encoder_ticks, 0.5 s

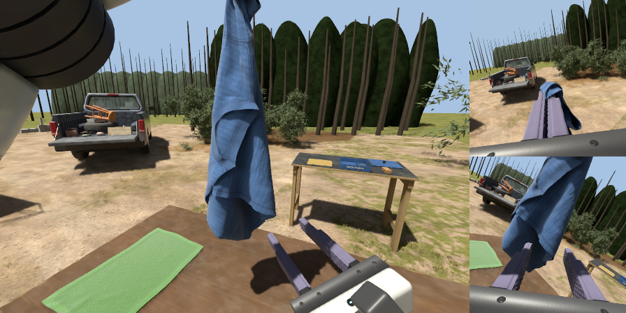R joints 78 30 -87 130 -7 -59 66, 489 89 1187, 76 65 0, 61 -72 32, 56. L joints 148 -1 -119 35 61 -81 56, 607 253 1669, 74 68 3, 68 -74 -1, 3. Torso joints 399. Base. Head 26 14. Camera 154 41 1419, 87 42 -25, 44 -90 0
2940,2386,1058,3528,1968,1373,2801,56,3737,2038,699,2444,2740,1124,2687,3,399,0,0,2048,2342,2211

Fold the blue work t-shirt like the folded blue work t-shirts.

2881,2294,968,3451,1693,1270,2752,56,3743,2024,703,2453,2740,1107,2704,0,399,0,0,2048,2341,2211
